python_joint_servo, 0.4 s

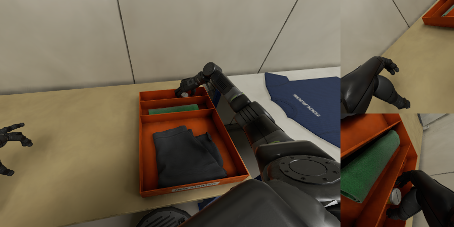R joints 49 43 -26 53 82 -70 -93, 600 -425 53, 35 -13 -93, 33 94 0, 66, tips 15 6 124, 24 87 125, 6 87 126, -10 40 66, -22 39 60. L joints 27 56 -13 113 66 -68 -1, 480 290 167, 15 -8 -98, -85 49 -17, 75, tips 15 4 125, 21 -85 125, 4 -86 125, -17 -145 97, -39 -124 85. Torso joints 305. Base. Head -28 46. Camera 79 -38 595, 59 -33 -74, -47 -88 2
right.servo_j([0.861, 0.751, -0.448, 0.923, 1.440, -1.219, -1.618])
right.gripper.move(0.066)
right.move_thumb(0.015, 0.006, 0.124)
right.move_index(0.024, 0.087, 0.125)
right.move_middle(0.006, 0.087, 0.126)
right.move_ring(-0.010, 0.040, 0.066)
right.move_little(-0.022, 0.039, 0.060)
left.servo_j([0.466, 0.972, -0.229, 1.975, 1.153, -1.185, -0.015])
left.gripper.move(0.075)
left.move_thumb(0.015, 0.004, 0.125)
left.move_index(0.021, -0.085, 0.125)
left.move_middle(0.004, -0.086, 0.125)
left.move_ring(-0.017, -0.145, 0.097)
left.move_little(-0.039, -0.124, 0.085)
torso.move(0.305)
base.move(0.000, 0.000, 0.000)
head.move(-0.489, 0.804)

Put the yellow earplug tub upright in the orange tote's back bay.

right.servo_j([0.886, 0.771, -0.446, 0.964, 1.435, -1.255, -1.571])
right.move_thumb(0.015, 0.007, 0.124)
right.move_middle(0.006, 0.088, 0.126)
right.move_little(-0.021, 0.039, 0.060)
left.move_thumb(0.015, 0.005, 0.124)
left.move_ring(-0.017, -0.144, 0.098)
left.move_little(-0.039, -0.123, 0.085)
head.move(-0.488, 0.804)
